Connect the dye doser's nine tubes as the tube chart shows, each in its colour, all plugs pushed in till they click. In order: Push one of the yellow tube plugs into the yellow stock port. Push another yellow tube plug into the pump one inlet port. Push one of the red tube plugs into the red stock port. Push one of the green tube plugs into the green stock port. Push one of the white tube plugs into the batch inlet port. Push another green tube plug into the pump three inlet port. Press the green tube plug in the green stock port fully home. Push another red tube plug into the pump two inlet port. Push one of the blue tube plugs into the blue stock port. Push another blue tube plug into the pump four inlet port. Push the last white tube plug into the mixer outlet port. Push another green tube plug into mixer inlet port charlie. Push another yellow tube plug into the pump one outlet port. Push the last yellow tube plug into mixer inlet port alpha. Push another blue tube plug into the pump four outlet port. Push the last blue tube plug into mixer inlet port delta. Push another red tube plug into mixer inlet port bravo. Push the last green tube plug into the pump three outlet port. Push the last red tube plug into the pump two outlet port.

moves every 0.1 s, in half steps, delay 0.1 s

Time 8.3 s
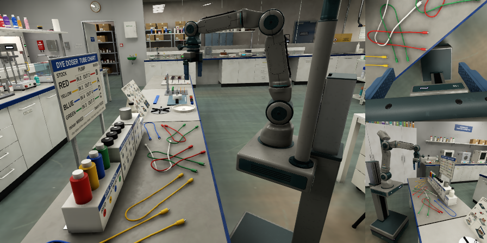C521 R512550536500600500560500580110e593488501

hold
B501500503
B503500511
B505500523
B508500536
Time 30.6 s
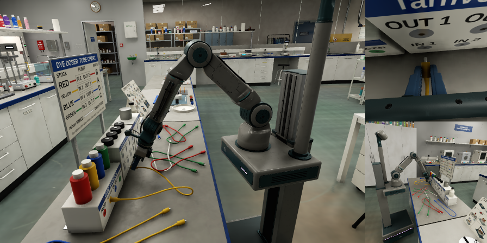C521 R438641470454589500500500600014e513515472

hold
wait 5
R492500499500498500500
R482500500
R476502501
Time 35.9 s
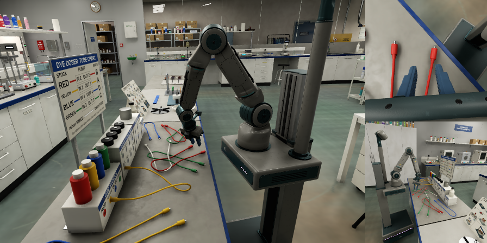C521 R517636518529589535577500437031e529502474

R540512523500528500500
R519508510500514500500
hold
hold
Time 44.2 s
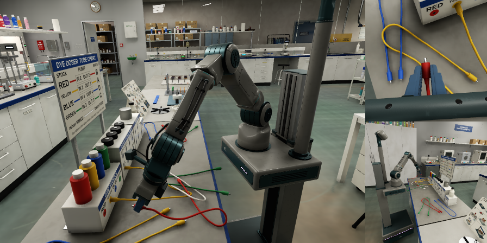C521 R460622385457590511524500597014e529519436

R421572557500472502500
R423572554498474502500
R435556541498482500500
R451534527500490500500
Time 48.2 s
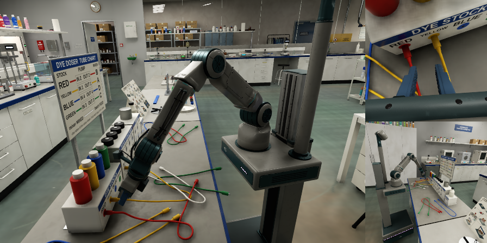C521 R446634409455588514530500595031e520522442

R595504571500570498500
R595502571500568498500e534474498
R597504569500568498500e528478503
R597504569500570498500
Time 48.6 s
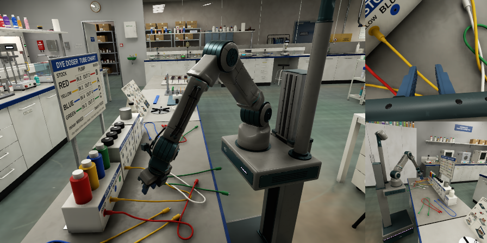C521 R465634423467589532571501571031e530516439

R597504571500570498500
R597504569500570498500
R597506571500570500500
R597510569500568500500
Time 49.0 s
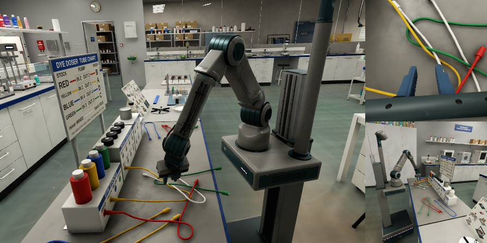C521 R485635437486589544596500529031e535512441

R597512567498568498500
R591514565498566498500
R576514555500556498500
R558516541500540498500e492496515
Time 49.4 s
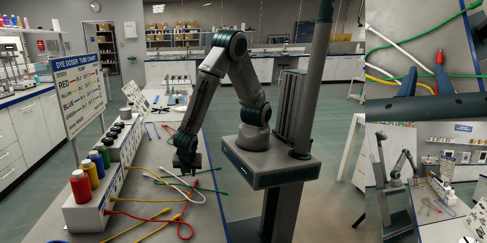C521 R504637450507589545599501484031e538508444

R534514522500522500500e491500509
R515510512500510500500
hold
hold
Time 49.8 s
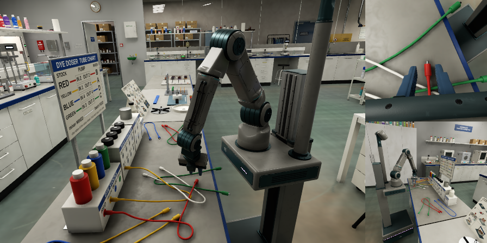C521 R510640454513589543595501469031e537508445

hold
R500514500492500501500
R500528498485500504500
R500540498477500507500
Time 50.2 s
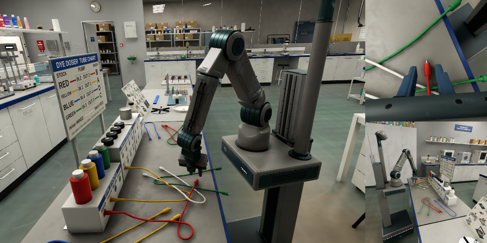C521 R510642454513591540595500469031e536508446

R500546498475500507500
R500542498481500506500
R500534498e486518482
R500520498e496514479
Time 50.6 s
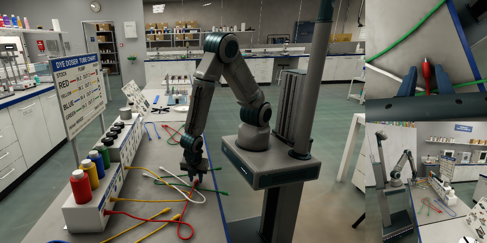C521 R510649454509596528595500469031e532510447

Re499506490
hold
R500498502500500500469
hold
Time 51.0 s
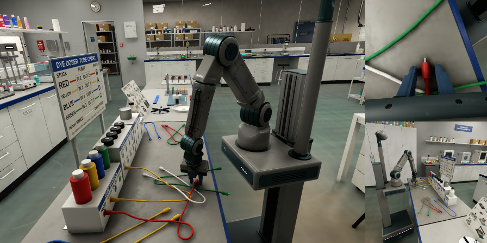C521 R510652454509596527595500469031e531511445

hold
hold
R500500500
hold
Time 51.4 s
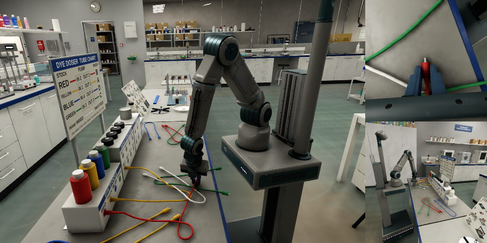C521 R510652454509596528595500469014e531511445

hold
R500490498
R499480494
R498476482502498498500
R498480468506496497500
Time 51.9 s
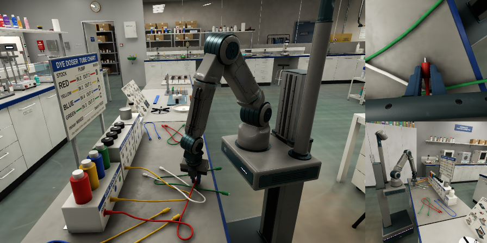C521 R510651453509596528595500469014e533510445

R496488447510496497500
R495496435514494498500
R494500429515492496500
R494502429515492496500
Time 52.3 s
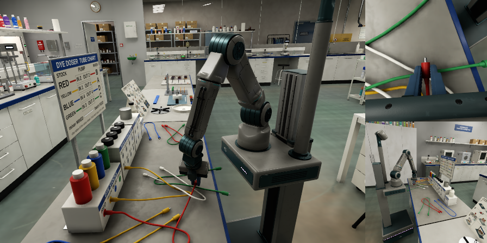C521 R509647444509594534596500472014e536511440

R493506435512494497500
R496512447510496497500
R498518466506496499500
R498522484502498500510
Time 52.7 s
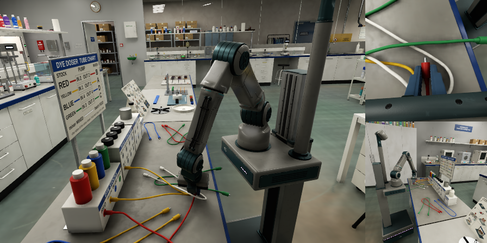C521 R508648431510590543597500477014e537518430

R499514494500500500509
hold
hold
R500496502
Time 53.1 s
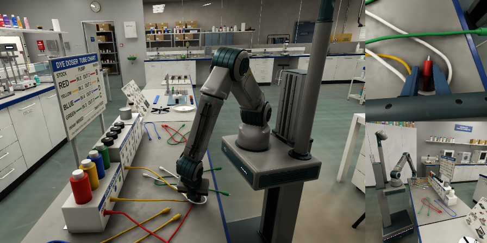C521 R508651428510589544597500477023e536521427

R500482502
R500462502500500500507
R500450500
R500450500
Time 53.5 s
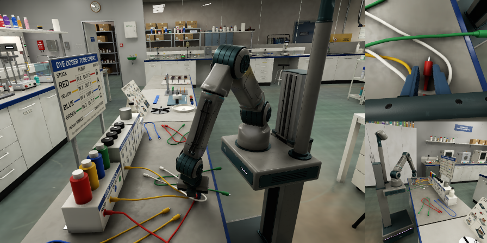C521 R508648429510589544597500477024e537519429

R500468500
hold
hold
hold
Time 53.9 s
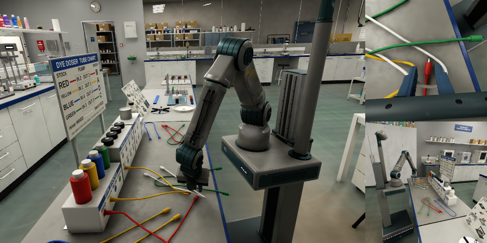C521 R508641429510589544597500477030e540514432

hold
hold
R490496497496486502500
R480494496490472501500
R473492493484456502500
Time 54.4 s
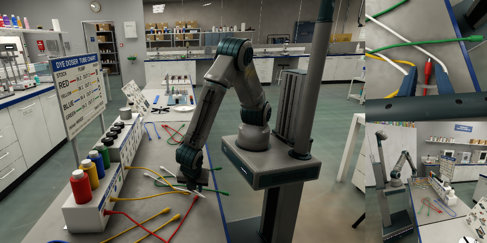C521 R507641428509589544598500480030e540514433

R469492492482444500500
R467490486480436498500
R467490486478434496500
R467490486479434494500
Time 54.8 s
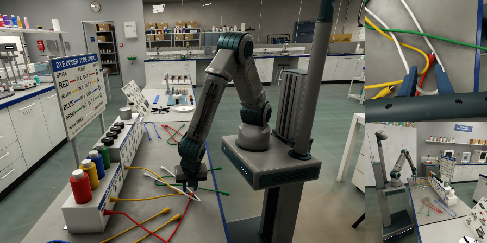C521 R501639427495594533599499517030e541510438

R470488484481434492500
R470488480483436490500
R472488479485436490500
R479490473487434488500
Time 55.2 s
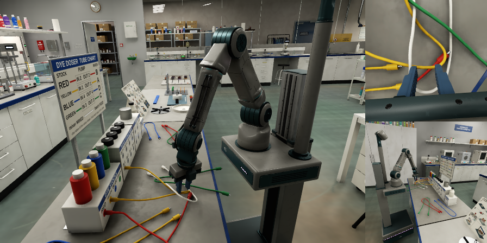C521 R495637423489598516581499559030e537506448

R489490469489434487500
R504492468492434485500
R517496474494432485500
R527498479495432487500e472506533
